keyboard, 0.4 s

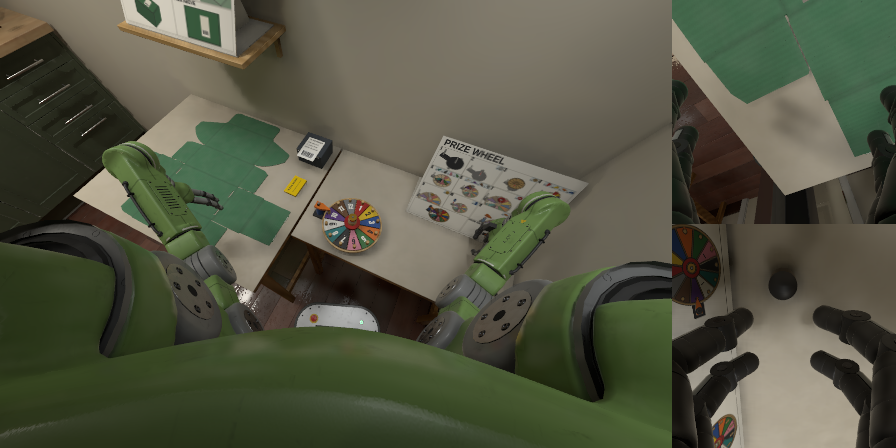R 501 733 266, -2 100 0, -36 0 -93, 40, tips 18 -28 147, 18 28 147, -18 28 146, -18 -28 146. L -455 645 341, 0 100 0, 81 0 58, 126, tips 18 74 147, 18 -74 147, -18 -74 147, -18 74 147. Base. Camera 792, 0 90 43, 100 0 0

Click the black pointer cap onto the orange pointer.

R> d9 f13 s3
